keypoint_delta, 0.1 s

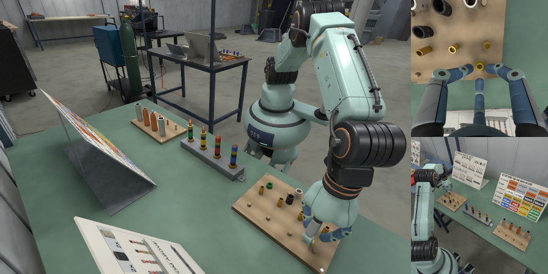R 254 439 264, 0 100 0, 16 0 -99, 27, tips 0 -22 146, 19 11 147, -18 11 147. Base. Camera 496, 1 56 83, 100 -2 0

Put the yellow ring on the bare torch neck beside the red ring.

R499502501502501494500500503t500501500i500500500m500500500 B500500500
